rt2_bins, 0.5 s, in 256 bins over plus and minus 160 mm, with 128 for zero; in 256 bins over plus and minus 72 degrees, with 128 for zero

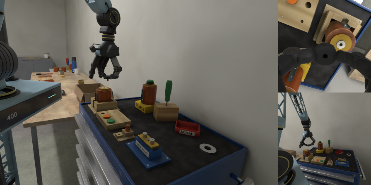R 367 322 180, 1 0 -100, -80 59 -1, 34, tips 0 -29 158, 30 97 176, 0 28 159, -30 95 176. Camera 556 -480 339, -3 96 -27, 100 5 7

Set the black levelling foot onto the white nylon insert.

0 114 145 122 128 128 206 223 128 128 128 128 128 128 128 128 128 128 128 128
